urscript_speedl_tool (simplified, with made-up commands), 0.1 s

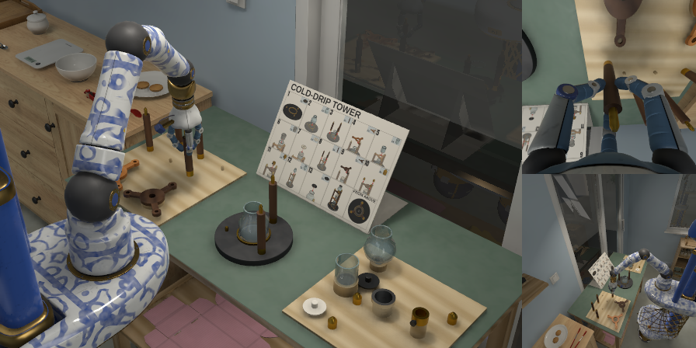R -221 1104 1715, 0 100 8, -27 -8 96, 16, tips 0 -14 146, 16 9 146, -13 8 146. Base. Camera 1256, -1 57 82, 100 1 0

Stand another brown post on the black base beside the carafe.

speedl(in_tool([-0.051, -0.237, -0.018, 0.00, 0.00, 0.00]), a=5)
rq_move(253)
set_thumb([0.000, 0.000, 0.000])
set_index([0.000, 0.000, 0.000])
set_middle([0.000, 0.000, 0.000])
set_base([0.000, 0.000, 0.00])
